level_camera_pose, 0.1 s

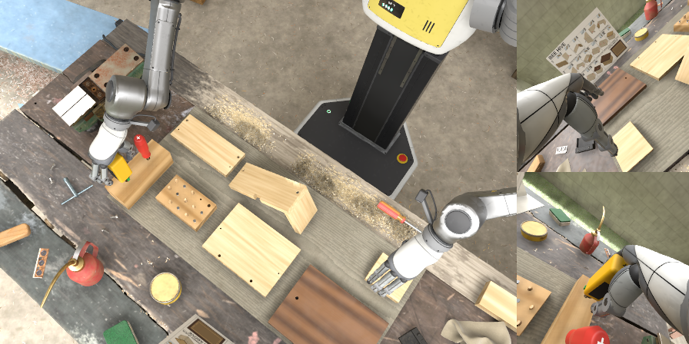R -345 1091 481, 0 100 -3, -64 -2 -77, 66, tips 12 10 134, 26 92 136, 7 92 135, -11 43 71. L 334 1070 223, -1 100 0, 76 1 65, 104, tips 9 10 133, 25 -110 136, 7 -111 135, -11 -112 131. Base. Camera 2055, 2 92 40, 100 -2 0
R414773370500600497436498423066t500500500i500500500m500500500r500500500 L583768306499600500576501565104t500500500i500500500m500500500r500500500 B500500500

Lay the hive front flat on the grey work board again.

R414770370500600497436498423066t500501500m500499500 Li500498500
